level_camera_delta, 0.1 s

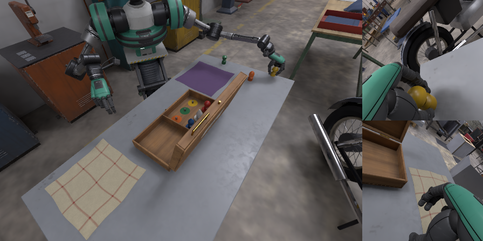R -355 534 566, 4 100 -8, 34 -9 -94, 50, tips 15 14 124, 24 80 125, 6 80 125, -10 40 66, -22 39 60. L 579 643 950, 9 100 -3, -94 10 32, 24, tips 15 -21 124, 24 -59 126, 7 -61 125, -10 -40 61, -21 -40 55. Base. Camera 681, -4 75 66, 100 5 0

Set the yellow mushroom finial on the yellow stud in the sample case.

R499500500500500500501t500500500i500500500m500500500r500500500l500500500 L464476485500508500485t502482496i498508497m499508497r500500498l501499499
